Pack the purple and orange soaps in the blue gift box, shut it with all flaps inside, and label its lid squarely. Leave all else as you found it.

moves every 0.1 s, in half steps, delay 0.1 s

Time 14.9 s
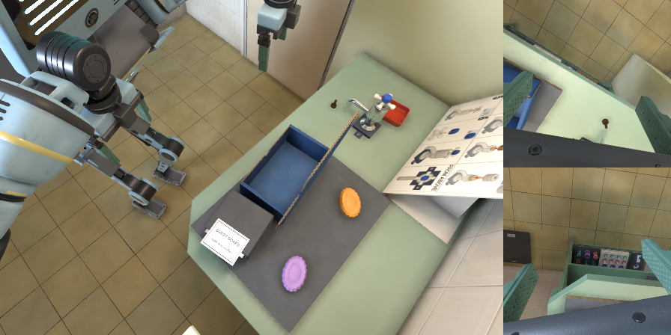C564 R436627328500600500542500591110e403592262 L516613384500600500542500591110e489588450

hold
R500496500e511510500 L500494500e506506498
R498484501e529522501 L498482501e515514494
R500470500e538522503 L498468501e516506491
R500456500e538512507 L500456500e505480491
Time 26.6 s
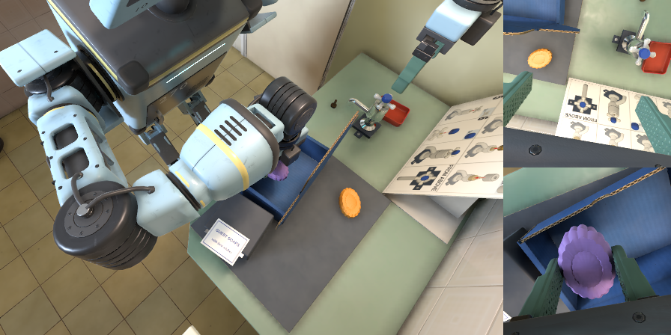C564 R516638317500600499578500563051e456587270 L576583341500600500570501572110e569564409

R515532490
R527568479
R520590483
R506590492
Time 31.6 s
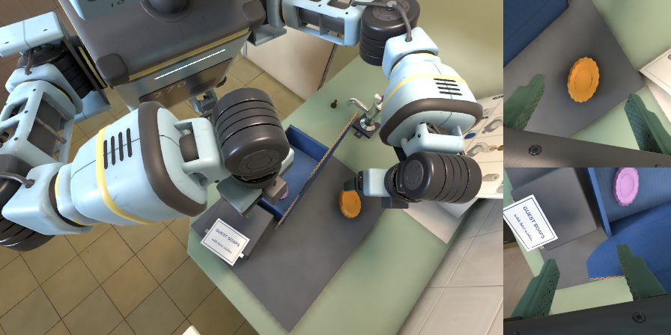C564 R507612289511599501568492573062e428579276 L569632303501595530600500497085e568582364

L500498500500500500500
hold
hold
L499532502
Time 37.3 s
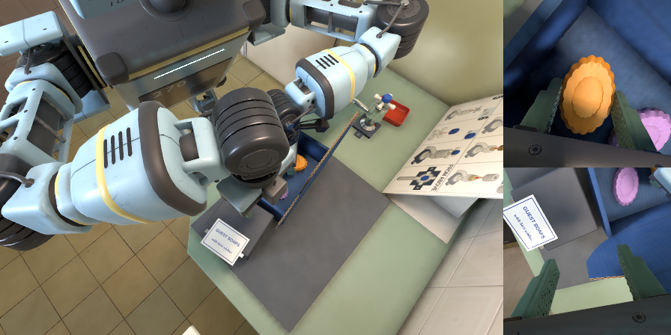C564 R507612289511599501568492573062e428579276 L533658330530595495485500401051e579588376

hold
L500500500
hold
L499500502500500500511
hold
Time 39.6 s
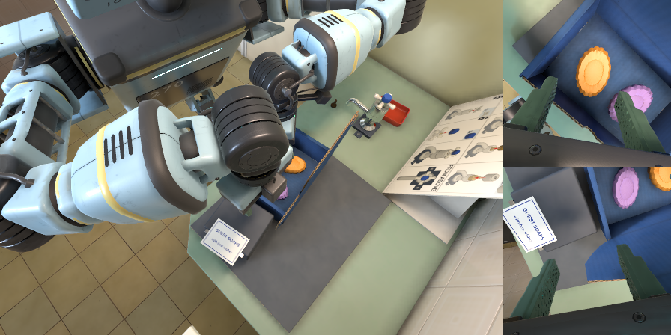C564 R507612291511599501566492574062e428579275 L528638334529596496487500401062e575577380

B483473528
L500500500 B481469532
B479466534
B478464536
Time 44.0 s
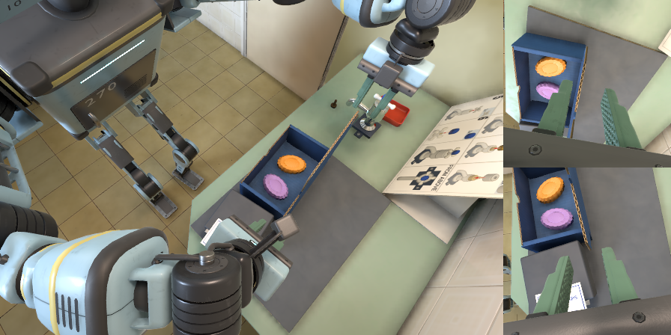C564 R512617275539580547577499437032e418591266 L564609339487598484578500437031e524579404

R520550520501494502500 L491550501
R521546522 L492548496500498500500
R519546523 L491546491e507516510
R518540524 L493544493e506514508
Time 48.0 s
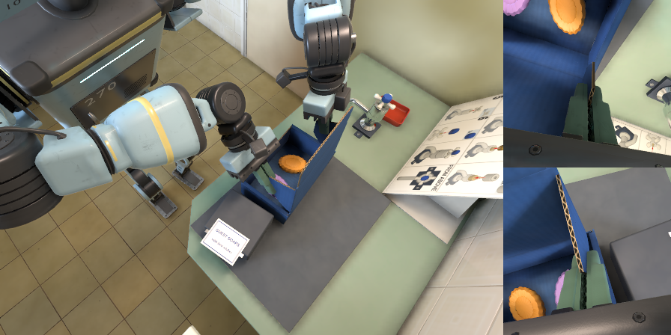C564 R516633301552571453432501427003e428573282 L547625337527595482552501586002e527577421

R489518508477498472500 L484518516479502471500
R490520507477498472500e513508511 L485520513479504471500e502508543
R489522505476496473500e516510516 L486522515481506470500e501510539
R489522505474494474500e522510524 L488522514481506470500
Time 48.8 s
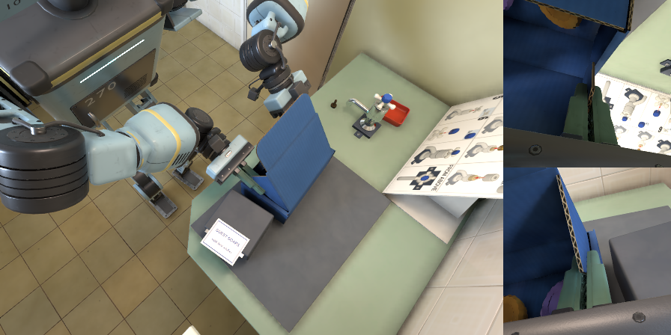C564 R511642303576526440438502422003e434578288 L541634342561565455558502581002e529583439

hold
hold
R500500500 L500500500500500500540
L500500500500500500540
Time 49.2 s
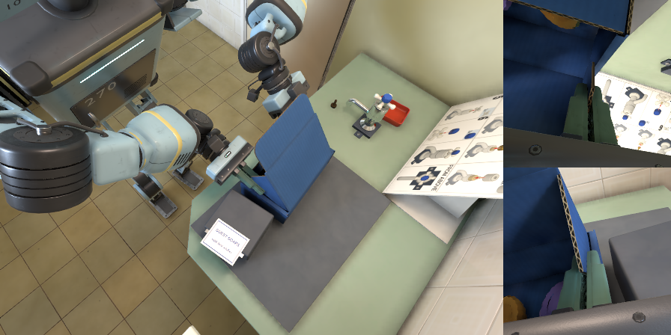C564 R511642303576526440438502422003e435579288 L541634342561565454558502581002e529584439

L500500500500500500540
L500500500502498499540
L500500500500498500531
L500500500500500500500
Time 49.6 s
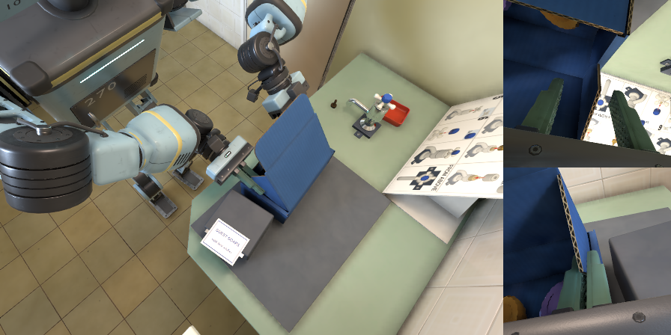C564 R511642303576526440438502422003e435579288 L541634342562565455558502582057e529584439

hold
hold
L497496502
L485482511
L472470520
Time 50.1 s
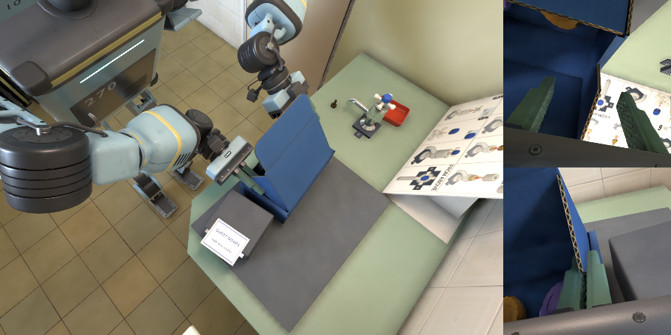C564 R511642303576526440438502422003e435579288 L540634342561565455558502582066e529584439

L463460527
L465456527500506500500
L477450519504528499500
L490446510508550501500
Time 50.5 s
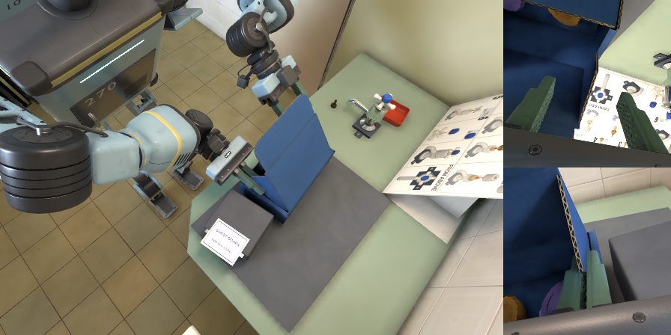C564 R511642303576526440438502422003e435579288 L534626347561565454559502581066e528581444

L495442504511560502500e478494572
L496442498510560500500
L494442492508562501500e491510531
L494444485508562501500
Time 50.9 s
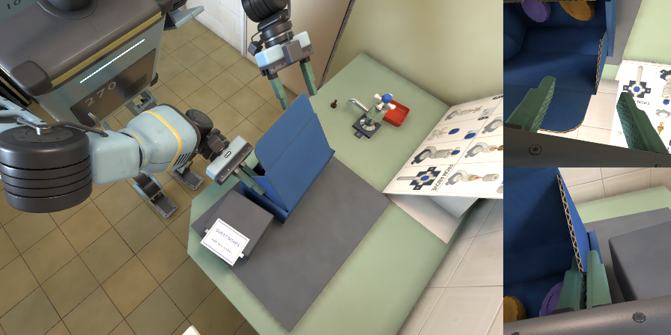C564 R511642303576526440438502422003e435579288 L532614348538569438586498551066e524579458

L493446473508562501500
L490450458510562500500
L489462434510562500500
L490474414510562500500
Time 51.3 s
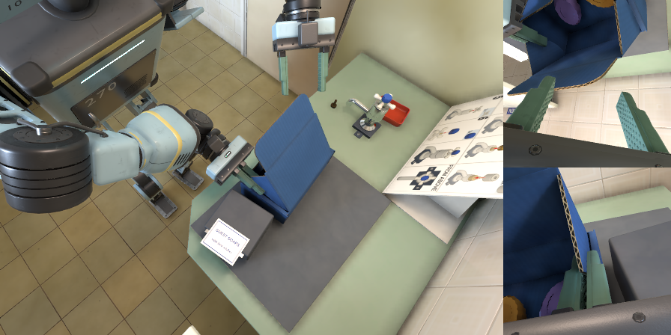C564 R511642303576526440438502422003e435579288 L530602343507573432600497507066e525579455

L493494411510562500500
L497512424507562500500e511506381
L502528437507560500500e503512387
L500534456507554500500
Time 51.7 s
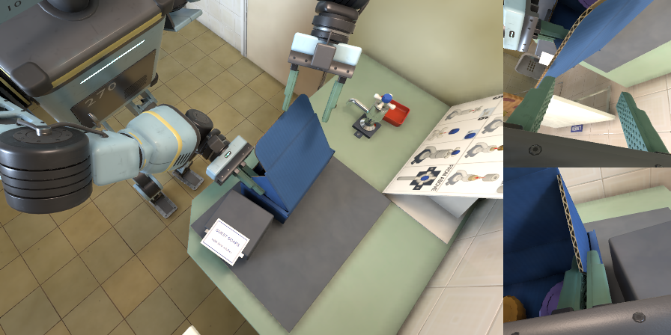C564 R511642303576526440438502422003e435579288 L528599325477578442592499461066e528579430

L487532485504532499500
L477528512
L475528523
L478534521500500500500
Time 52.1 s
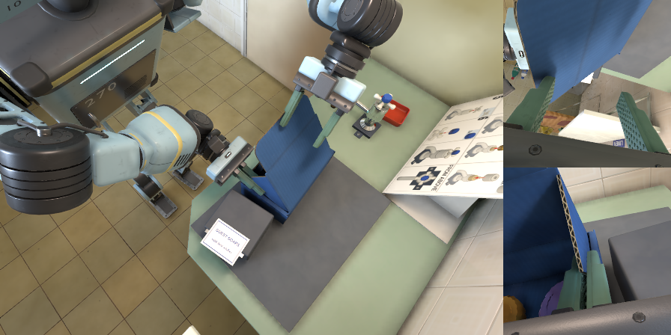C564 R511642303576526440438502422003e435579288 L526606321463580452579500439066e528582419

L486544515504500505500
L491550509506500505500
L498550504505500504500e504518502
L503548500e502514503
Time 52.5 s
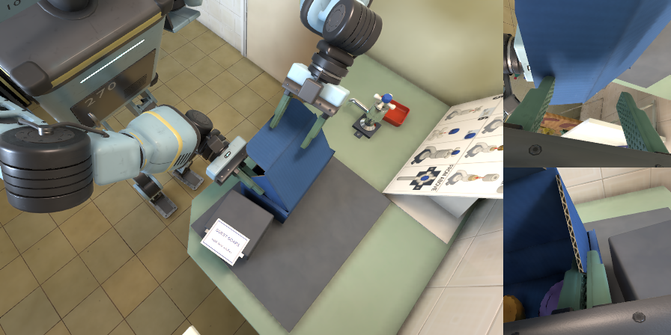C564 R511643303576525440438501422003e435579288 L522614324461579453579504439066e530587423

L509544496496500495500
L513538493491500487500
L519530489484498477500
L519528486481498474500
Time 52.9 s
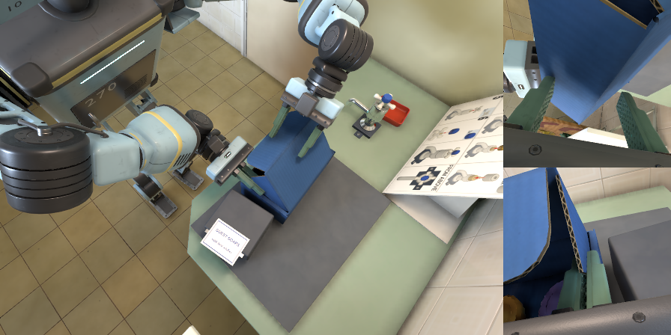C564 R511642303576525440438501422003e435579288 L523622323463579452579500439066e530590424

L513518491487500482500
L508510497496500491500
L504504499
hold
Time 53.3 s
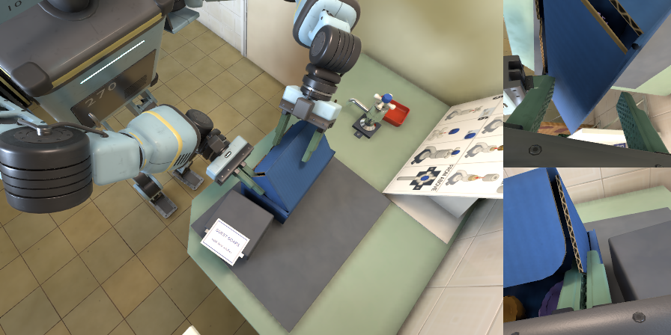C564 R511642303576526440438501422003e435579288 L526625321472579445578485440066e531591427

L503502500499500498475
hold
hold
hold
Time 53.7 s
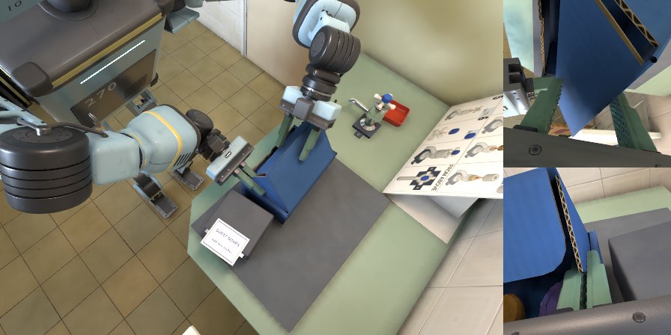C564 R511642303576526440438501422003e435579288 L526625321473579445578485440044e531591427

L499502498500500500497
hold
hold
hold
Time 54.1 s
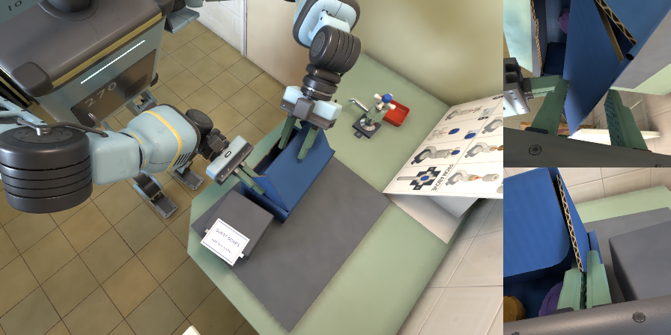C564 R511642304576526440438502422003e435579288 L526625321473579444578484440039e531591427

hold
hold
hold
R500500500500500500500 L500500500500500500500
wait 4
R500500500500500500513
hold
hold
hold
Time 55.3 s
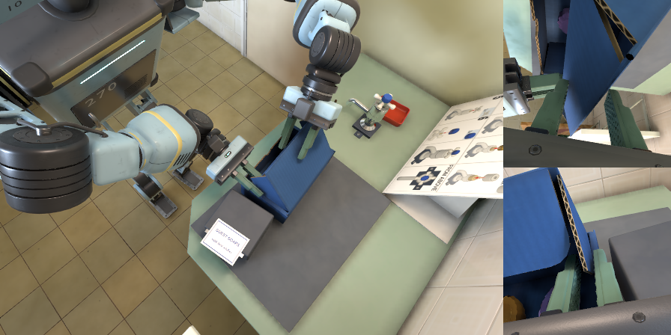C564 R511642303576526440438501422016e435579288 L526625321473579444578484440039e531591427

R494498505
R477492516
R462488530
R454484538e500488507
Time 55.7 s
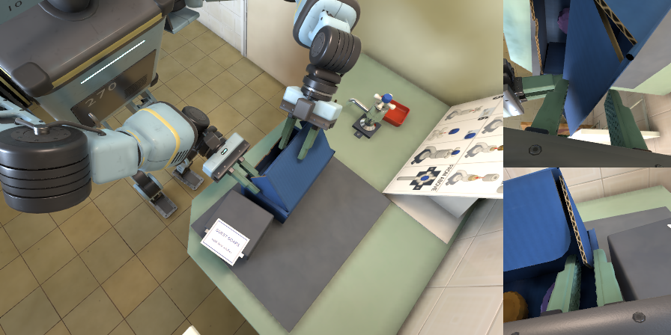C564 R508641306576526440438501422016e435578288 L526625321473579444578484440039e531591427

R450484523500502500500e496482505
R447486484502508503500e479478481
R444486449506514505500e462478461
R442486436506516505500e453480452
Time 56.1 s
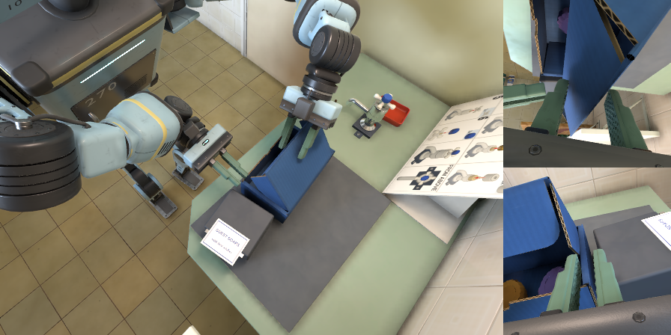C564 R497638307573528438435501424016e433575287 L526625321473578444578484440039e531591427

R448474439504512505500e447470457 L497504502498500497500
R463444445501508502500e437452464 L492512506489500485500
R473418453498504497500e429446467 L485522511482500476500
R477408458496502495500e424444473 L484528512478500474500
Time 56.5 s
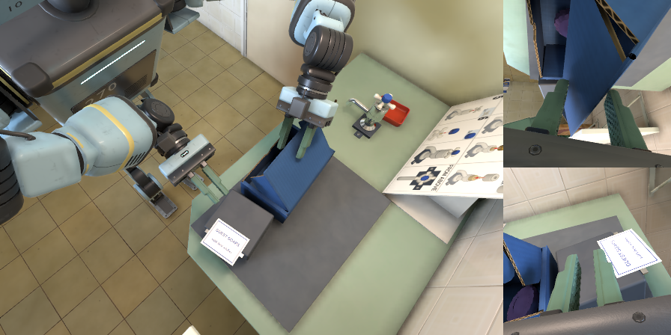C564 R487629294568531433429502429016e421568278 L525627322479577440577475441039e531592430

R478410456495502496500e421456468 L484528512478500474500
R478410456e418480461 L487530509480500472500
R479410454498502497500e416502452 L489530508481502474500
R477408455496502495500e418508455 L490530507481502474500
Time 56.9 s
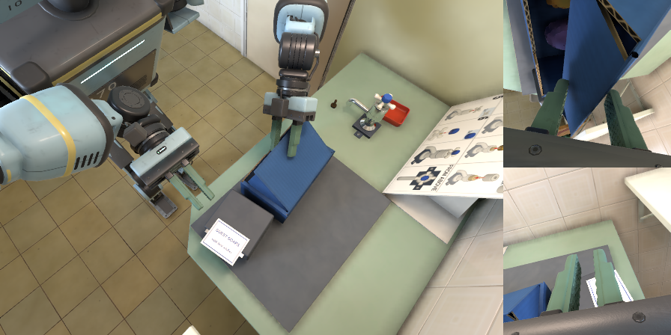C564 R482609285568527432429502430016e404559271 L522632324495569428569451447039e531594439

R482424461e434514464 L492526506483500480500
R489458478498500497500e466512480 L495514504490500490500
Re493508493
L500502500
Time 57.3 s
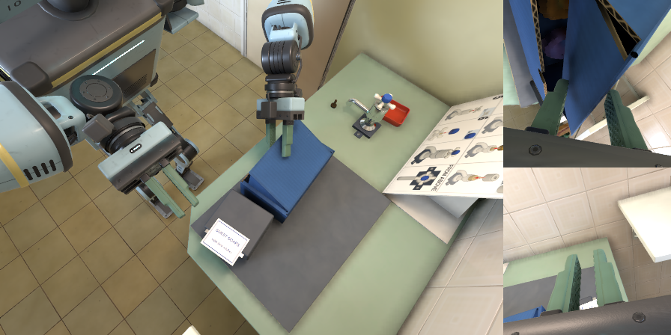C564 R479596279568524431429503430016e390561263 L521636325502562422562438453039e530597444

hold
hold
L496502505516502518516e502502489
L490500510530504535500e505518479
L487496512535506541500e505528466
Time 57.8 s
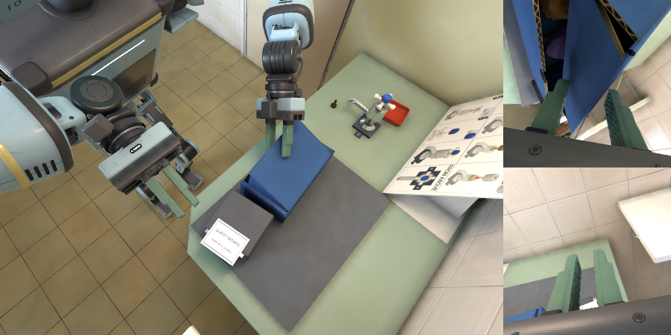C564 R479596279568524431429503430016e391562263 L520636326499565424565443450045e530597444

L487500512535506541500e505524459
L490508510536504543500
R500500500 L491516509534500540500
L494518505525500531500
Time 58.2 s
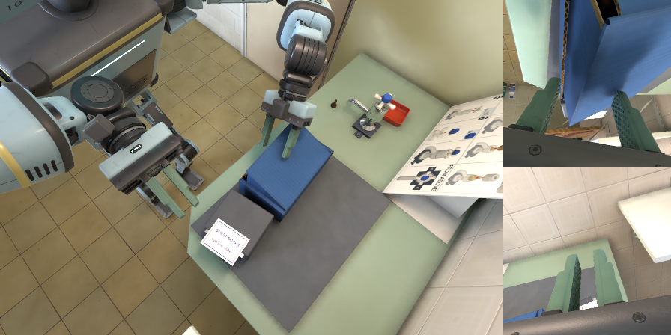C564 R479597279568524431429503430016e391562263 L518636328474578443575480437055e531602436

L495524504517500520500
L495528504
L497528502
L498524501
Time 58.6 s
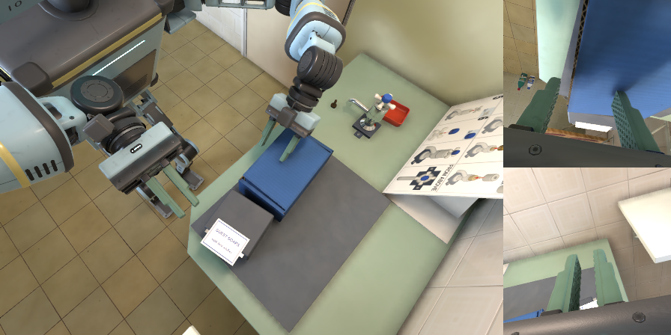C564 R479596279568524431429503430016e391562263 L517640329461579453577499436056e532604431

L500516500
L500512500
L500504500
L500490500
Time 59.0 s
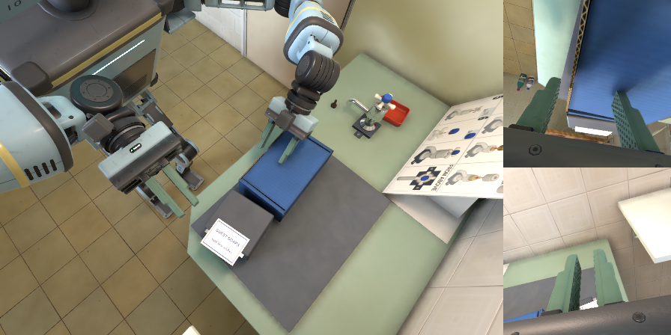C564 R479596279568524431429503430016e391562263 L517643329462579452577499436055e532605432

L499472506503498500500e500480500
L502458516501492502500e500472520
L503464518500492500500
L503484510
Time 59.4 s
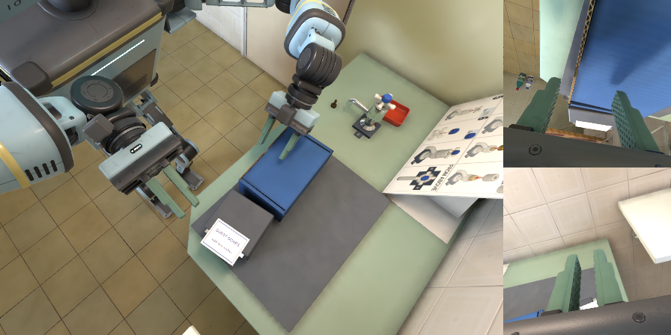C564 R479596279568524431429503430016e391562263 L517637331462580452578500438055e532602433

hold
hold
hold
R493486466504510505500 L482496471483502483473
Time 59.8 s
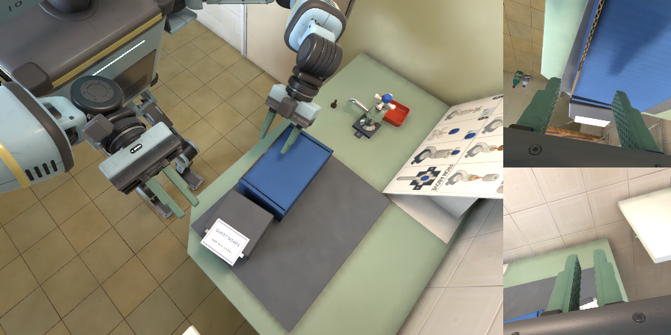C564 R479596279568524431429503430016e391562263 L517635332463580452579500439055e531601435

R484472430509520509500e467516482 L462490441464504467500
R478466415509524509500e464516481 L449486426456504460500
R478472422509524509500 L449484426456504460500
R489480454 L453484431459502460500
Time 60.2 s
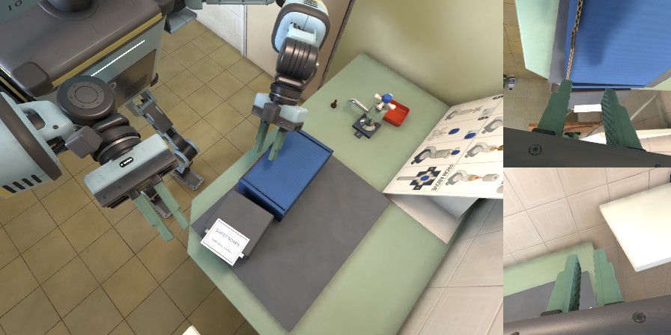C564 R477592267559530425421502439016e385564260 L511634322478574437575472440028e532601433

R497492485501504502500 L453486435460502462500
L452488436462502461500
L452488436465500461500e494548440
L449488433465498461500e485586427
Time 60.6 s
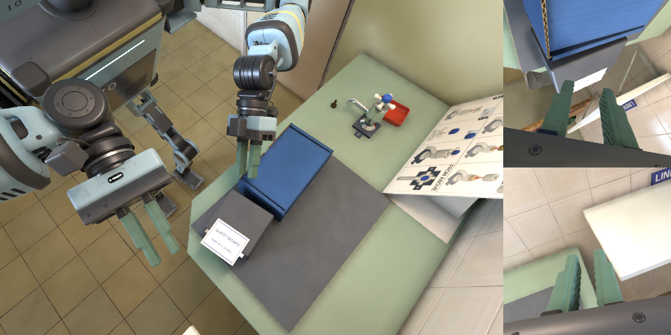C564 R475589261553533422417501444016e383564260 L500631307496557418561436453028e531603424

L449488429462494458500e471606415
L446490425463486455500
L441494424466480453500
L440504427474472457500
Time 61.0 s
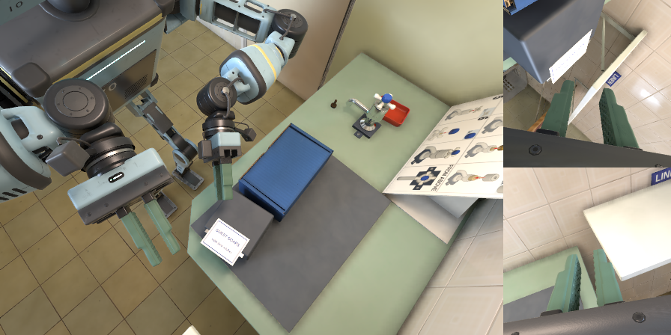C564 R475589261553533422417501444016e383564260 L489629292513532406539411475028e526622406

L446516435484460464500
L455528451495448472500
L462536468499442478500
L472544488499444478500e396522414
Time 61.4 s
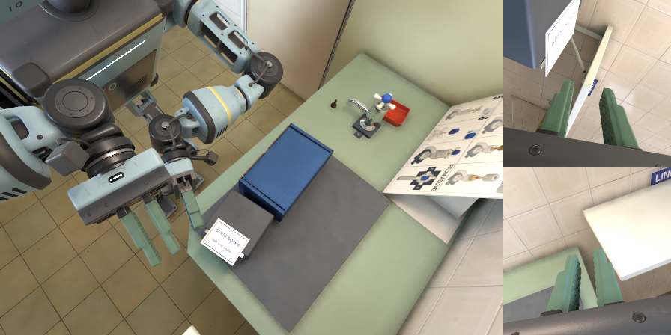C564 R475589261553533422417501444016e383564260 L477632279545514412518402494028e508633380

L484550516497448472500e416520445
L494542529497460475500e441520469
L498522518498480487500
L502506506
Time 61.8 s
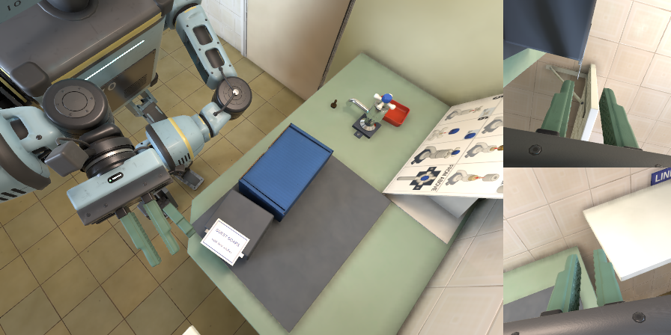C564 R475589261553533422417501444016e383564260 L473641280575502434502400500028e489638367

hold
hold
L515506489
L530512481500498500500
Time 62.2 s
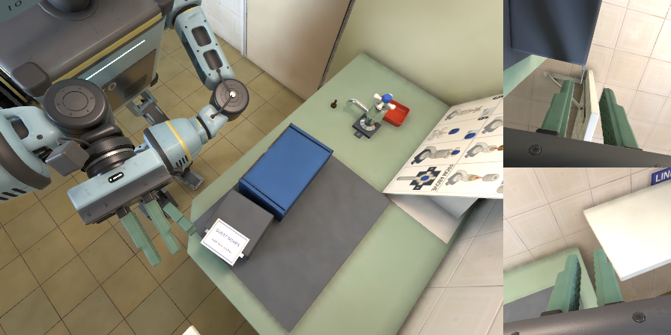C564 R475589261553533422417501444016e383564260 L473642281576500435500400500028e489639367

L537510476
L531504475
L526500478
L522500482
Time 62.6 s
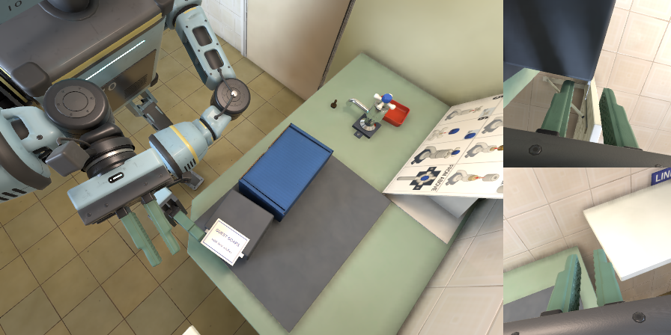C564 R475589261553533422417501444016e383564260 L480644276577500436500400500028e490639367

L512500489
L505500496
hold
hold
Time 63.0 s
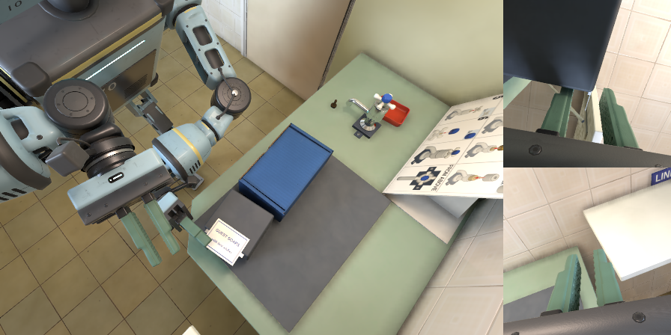C564 R475589261553533422417501444016e383564260 L483644274577500436500400500028e490638367

L500500500500500500497
hold
L500500500500500500497
hold
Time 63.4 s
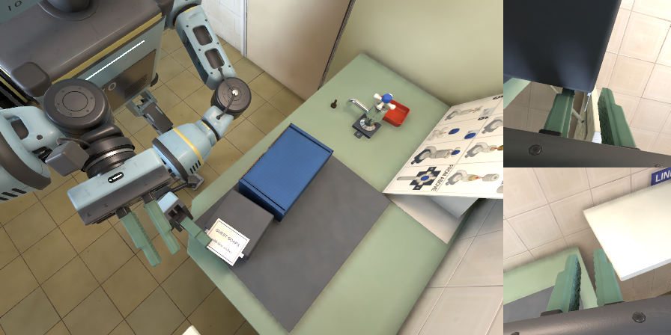C564 R475589261553533422417501444016e383564260 L483644274577500436500400500023e490638367

L498500501500500500497
hold
L500500500500500500497
hold
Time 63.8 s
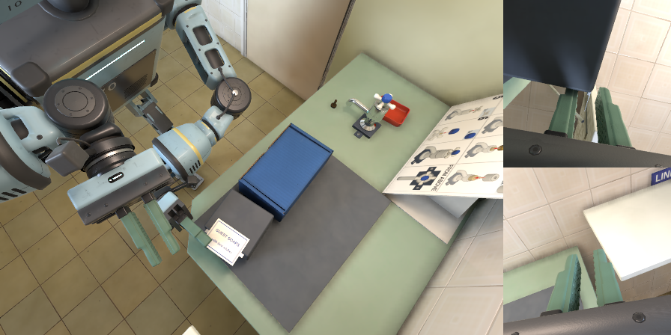C564 R475589261553533422417501444016e383564260 L483644274577500436500400500017e490638367

L500500500500500500497
hold
L500500500500500500497
hold
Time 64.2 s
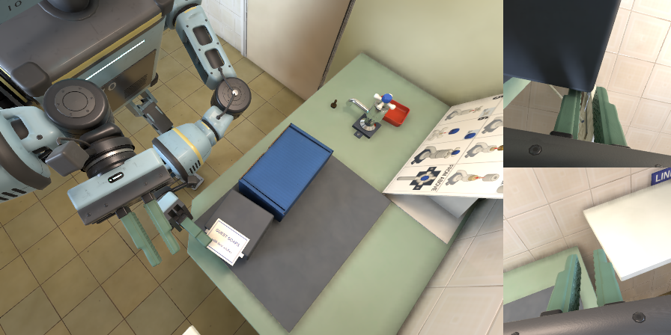C564 R475589261553533422417501444016e383564260 L483644274577500436500400500011e490638367

L500500500500500500497
hold
L500500500500500500497
hold
